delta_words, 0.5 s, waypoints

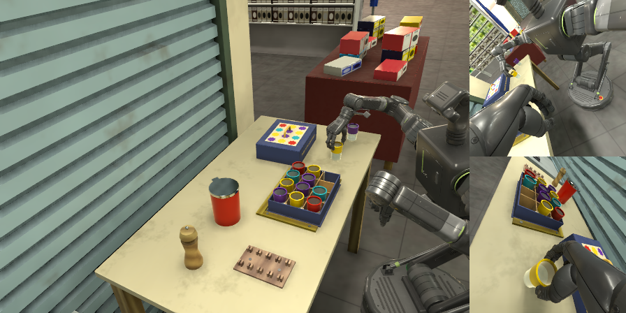R 434 891 1494, 0 100 0, -86 1 -52, 52, tips 15 12 125, 24 79 125, 6 79 126, -10 40 66, -22 39 60. L 408 778 829, 0 100 0, -46 0 -89, 10, tips 14 -35 124, 24 -60 125, 6 -59 125, -10 -40 66, -22 -39 60. Base. Camera 970, -4 52 85, 100 8 0

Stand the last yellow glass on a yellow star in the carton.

R left 1 up 20 cw 1 close 17t501514499i500495500m500494499r500500497l501501497 L right 0 open 1t500500500i500500500r500500500l500500500
